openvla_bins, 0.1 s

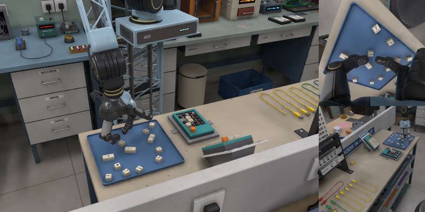R -130 101 1023, 5 79 61, 58 -51 63, 16, tips 0 -21 158, 30 122 159, 0 18 160, -30 122 159. Camera 686, 1 -84 -55

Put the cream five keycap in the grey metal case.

128 130 129 128 128 128 26 128 128 128 128 128 128 128 128 128 128 128 128
